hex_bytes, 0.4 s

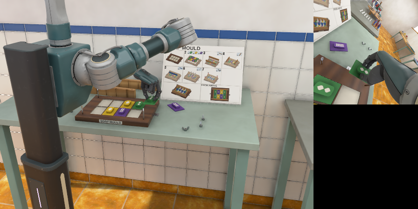R -31 563 1317, 4 100 -5, 97 -5 -24, 21, tips 15 29 124, 24 65 125, 6 65 125, -10 43 56, -22 42 51. Base. Camera 669, 0 42 91, 100 1 0

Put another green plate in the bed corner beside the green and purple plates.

74B49A9BE7D07F37A8EEF800800800800800800800800800800800800800800800800800800
